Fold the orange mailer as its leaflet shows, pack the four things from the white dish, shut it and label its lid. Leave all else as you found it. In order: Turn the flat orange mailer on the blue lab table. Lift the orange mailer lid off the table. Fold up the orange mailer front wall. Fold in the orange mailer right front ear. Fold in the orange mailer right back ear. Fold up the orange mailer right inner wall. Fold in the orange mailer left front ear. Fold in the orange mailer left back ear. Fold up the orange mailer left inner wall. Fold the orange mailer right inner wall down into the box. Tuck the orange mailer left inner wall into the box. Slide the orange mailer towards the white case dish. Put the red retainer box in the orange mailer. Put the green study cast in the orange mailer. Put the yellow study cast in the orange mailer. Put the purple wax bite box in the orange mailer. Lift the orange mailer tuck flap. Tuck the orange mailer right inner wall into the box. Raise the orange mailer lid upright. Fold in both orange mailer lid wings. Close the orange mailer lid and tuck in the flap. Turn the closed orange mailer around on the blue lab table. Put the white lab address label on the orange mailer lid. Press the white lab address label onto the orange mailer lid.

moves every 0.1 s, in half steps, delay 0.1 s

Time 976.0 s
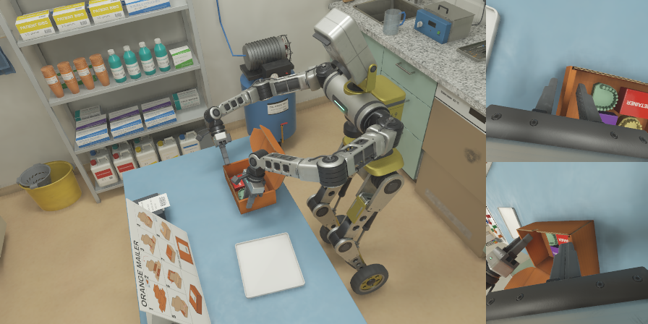C541 R454770554520574436478567571000e498735636 L473775504474597496470496595032e546707467

L506428481537506479500
L503454485527504486500
hold
hold
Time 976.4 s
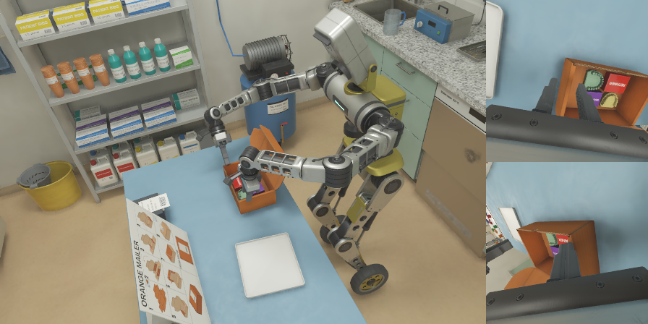C541 R454771554520574436478567570000e498735636 L474764501485598514472482594032e548707464

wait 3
L500500500
hold
L501500497
hold
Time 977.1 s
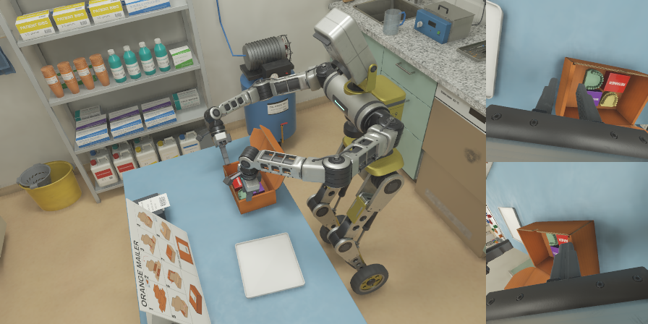C541 R454771554520574436478568570000e498735636 L474764501485598514472482594032e548707464

hold
hold
L533478477518500500468
L566456453537502502500
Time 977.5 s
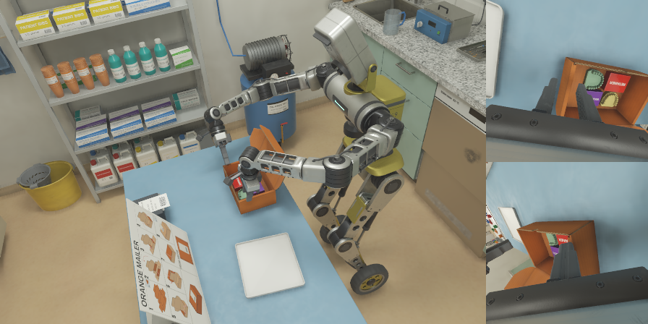C541 R454771554521574435478568570000e498735636 L477763500485597519472478593015e552707461

L585446441544502502500
L586448452546504502500
L592460478547504510500
L598474502548504520500
